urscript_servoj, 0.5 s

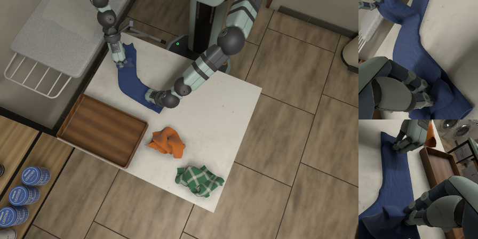R joints 120 51 55 117 41 5 -62, 487 -176 103, -4 -3 -100, 81 58 -5, 0, tips 10 34 106, 20 41 105, 3 43 106, -9 36 47. L joints 99 6 40 58 5 -47 -98, 564 5 18, 0 0 -100, 12 99 0, 0, tips 13 -31 106, 20 -42 106, 7 -42 107, -9 -36 47. Torso joints 710. Base. Camera 864 267 1065, -24 -12 -96, -41 91 -1
servoj([2.0883, 0.8939, 0.9539, 2.0382, 0.7185, 0.0872, -1.0901]) # right
rq_move(255) # right
set_thumb([0.010, 0.034, 0.106]) # right
set_index([0.020, 0.041, 0.105]) # right
set_middle([0.003, 0.043, 0.106]) # right
set_ring([-0.009, 0.036, 0.047]) # right
servoj([1.7262, 0.1075, 0.6978, 1.0132, 0.0866, -0.8166, -1.7090]) # left
rq_move(255) # left
set_thumb([0.013, -0.031, 0.106]) # left
set_index([0.020, -0.042, 0.106]) # left
set_middle([0.007, -0.042, 0.107]) # left
set_ring([-0.009, -0.036, 0.047]) # left
set_torso([0.710])
set_base([0.000, 0.000, 0.0000])

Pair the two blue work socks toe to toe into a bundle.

servoj([1.9655, 0.4773, 0.9308, 1.5812, 0.7430, -0.2480, -1.2678]) # right
set_thumb([0.014, 0.056, 0.098]) # right
set_index([0.017, 0.031, 0.101]) # right
set_middle([0.004, 0.034, 0.101]) # right
set_ring([-0.009, 0.035, 0.047]) # right
servoj([1.7246, 0.1070, 0.6967, 1.0138, 0.0881, -0.8154, -1.7088]) # left
rq_move(254) # left
set_thumb([0.014, -0.053, 0.098]) # left
set_index([0.017, -0.033, 0.102]) # left
set_middle([0.004, -0.032, 0.101]) # left
set_ring([-0.009, -0.035, 0.047]) # left
set_base([0.000, 0.000, -0.0001])
